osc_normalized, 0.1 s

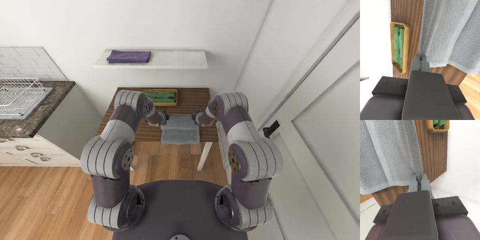R 593 -109 153, 71 11 -70, 70 0 71, 11. L 594 102 151, 70 -12 -71, -71 1 -70, 5. Base. Head 0 52. Camera 19 0 845, 61 0 -79, 0 -100 0

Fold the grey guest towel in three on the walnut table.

[-0.006, 0.000, 0.000, 0.000, 0.000, 0.000, 0.84, -0.005, -0.001, -0.001, 0.007, 0.003, -0.001, 0.92, 0.000, 0.000, 0.000, 0.000, 0.000]
